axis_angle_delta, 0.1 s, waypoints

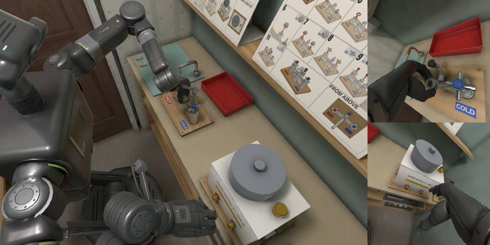R 363 -294 236, 0 0 -100, 100 0 0, 96, tips 15 -12 123, 21 106 124, 4 106 125, -13 107 122, -28 104 102. L 439 228 105, 0 0 -100, -55 -84 0, 29, tips 15 -25 125, 24 -68 125, 7 -69 125, -10 -43 56, -22 -42 51. Base. Camera 347 -406 834, 8 56 -82, 99 -17 -2

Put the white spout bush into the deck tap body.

right position: 0.0 0.0 0.0; rotation: -0.69 -0.72 -0.01 0.2; thumb: 0.0 0.0 0.0
left position: 0.2 0.2 -0.2; rotation: -0.82 -0.45 -0.35 0.5; gripper: 1.5; thumb: 0.0 -1.3 -0.3; index: -0.1 0.5 -0.1; middle: 0.0 0.8 -0.3; ring: 0.0 0.0 0.0; little: 0.0 0.0 0.0
base: 0.0 0.0 0.0
